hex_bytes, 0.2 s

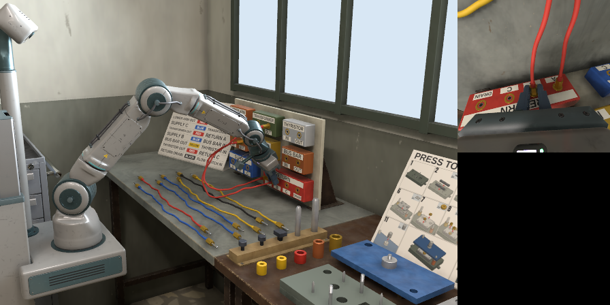R 161 536 1661, 37 84 39, -51 -17 85, 15. Base. Camera 611, 0 25 97, 100 0 0

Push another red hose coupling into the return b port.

7FF80080080480C800C3E800800800
